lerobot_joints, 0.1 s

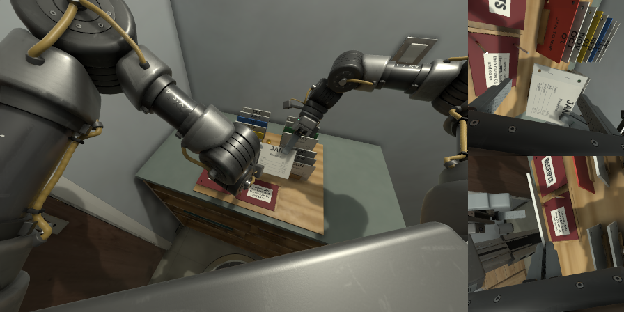R joints 104 51 -108 103 -65 46 95, 442 -256 201, -37 56 -74, 68 -39 -63, 3. L joints 115 -17 -113 122 -57 -40 -76, 416 -138 185, 54 -47 -70, 61 -35 71, 110. Torso joints 801. Base. Camera 125 -14 611, 62 -11 -78, -18 -98 0
{"right_j1.pos": 104.4, "right_j2.pos": 51.5, "right_j3.pos": -108.3, "right_j4.pos": 102.8, "right_j5.pos": -64.6, "right_j6.pos": 46.5, "right_j7.pos": 94.7, "right_grip.pos": 3, "left_j1.pos": 115.5, "left_j2.pos": -17.3, "left_j3.pos": -112.7, "left_j4.pos": 122.0, "left_j5.pos": -56.6, "left_j6.pos": -39.9, "left_j7.pos": -75.6, "left_grip.pos": 100, "t1.pos": 800.9, "forward.pos": 0.0, "left.pos": 0.0, "turn_left.pos": 0.0}

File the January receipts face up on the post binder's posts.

{"right_j1.pos": 100.3, "right_j2.pos": 50.6, "right_j3.pos": -106.4, "right_j4.pos": 103.1, "right_j5.pos": -61.8, "right_j6.pos": 48.5, "right_j7.pos": 98.1, "right_grip.pos": 0, "left_j1.pos": 115.5, "left_j2.pos": -17.4, "left_j3.pos": -112.8, "left_j4.pos": 121.9, "left_j5.pos": -56.8, "left_j6.pos": -39.8, "left_j7.pos": -75.4, "left_grip.pos": 100, "t1.pos": 801.0, "forward.pos": 0.0, "left.pos": 0.0, "turn_left.pos": 0.0}
